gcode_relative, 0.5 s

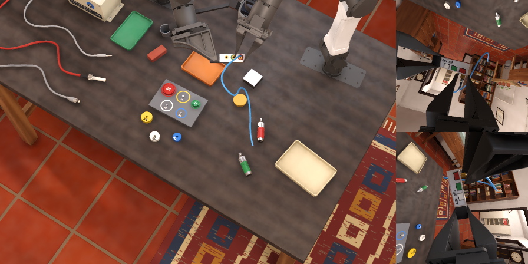R 368 37 329, 70 64 -32, 31 13 94, 21. L 346 102 353, 82 -10 -57, 0 99 -17, 23. Camera 1154 409 1799, -36 -19 -91, -45 89 -1

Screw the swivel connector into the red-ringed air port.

T1 G91 G1 X0.0 Y0.1 Z0.0 A0.0 B0.0 C0.0 S11.3
T2 G91 G1 X-0.1 Y0.3 Z0.1 A0.0 B-0.1 C0.3 S0.0
